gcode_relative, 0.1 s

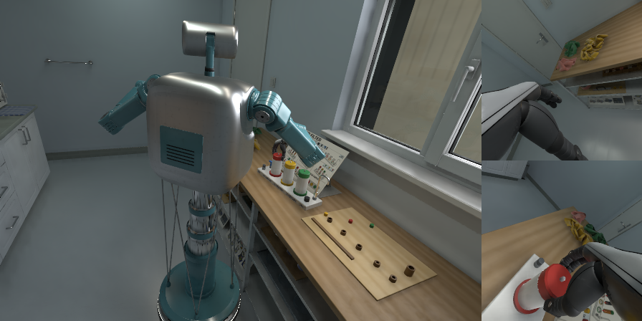R 490 -226 149, -1 -2 -100, 64 77 -2, 52, tips 14 13 124, 24 81 125, 6 79 125. L 329 482 282, 0 0 -100, -100 0 0, 96, tips 15 12 123, 21 -106 124, 4 -106 125. Base. Camera -847 -486 741, 85 31 -43, 38 -92 8

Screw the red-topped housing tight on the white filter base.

T1 G91 G1 X0.0 Y0.0 Z0.0 A0.0 B-0.2 C-11.1 S37.5
T1 M100 (thumb) -0.3 -2.3 0.5
T1 M100 (index) 0.4 1.1 0.2
T1 M100 (middle) 0.0 1.1 0.2
